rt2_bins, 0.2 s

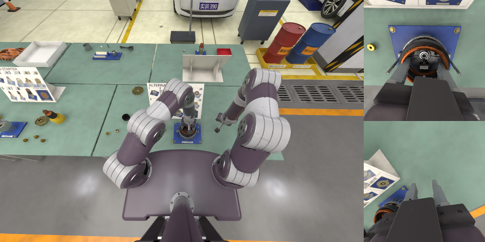R 413 -278 159, 39 -10 -92, -45 -89 -10, 41. L 384 -45 98, 0 0 -100, -19 -98 0, 73. Base. Head 0 62. Camera 9 -2 918, 47 0 -88, 0 -100 0

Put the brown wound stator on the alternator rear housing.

0 128 128 128 128 128 128 145 128 128 119 128 128 128 0 128 128 128 128 128
